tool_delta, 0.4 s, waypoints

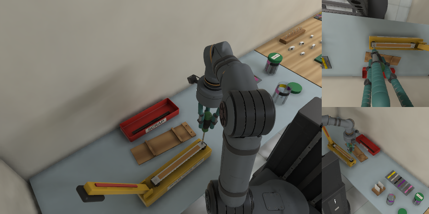R 145 698 532, 0 100 0, -10 0 -100, 31. Base. Camera 924, -3 75 66, 100 4 0

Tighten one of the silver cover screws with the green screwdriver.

R499500502500500608489 B500500500
